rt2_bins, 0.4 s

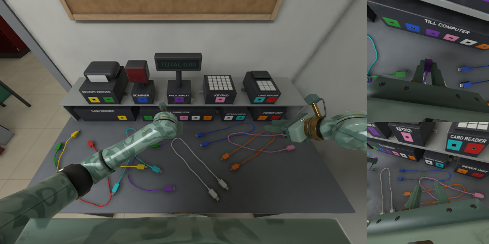R 428 -333 196, 58 36 -73, 53 -85 1, 35. L 483 59 82, 51 1 -86, 1 -100 0, 18. Base. Head 0 53. Camera 120 0 628, 60 0 -80, 0 -100 0

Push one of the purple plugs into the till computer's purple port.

0 128 128 128 128 128 128 175 148 127 103 128 128 128 255 128 128 128 128 128
